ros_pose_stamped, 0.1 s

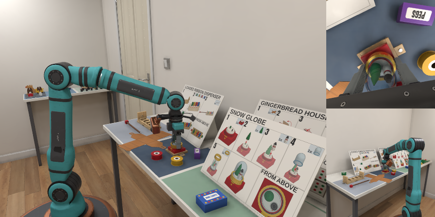R 421 -477 864, 0 0 -100, -64 -77 0, 59. Camera -527 -1125 1366, 77 59 -26, 60 -80 -4
pose: {position: {x: 0.4205, y: -0.4774, z: 0.8638}, orientation: {x: 0.940, y: -0.341, z: -0.002, w: 0.001}}
gripper: {position: 0.0592}

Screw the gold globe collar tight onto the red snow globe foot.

pose: {position: {x: 0.4207, y: -0.4778, z: 0.8622}, orientation: {x: 0.940, y: -0.341, z: -0.003, w: 0.000}}
gripper: {position: 0.0742}
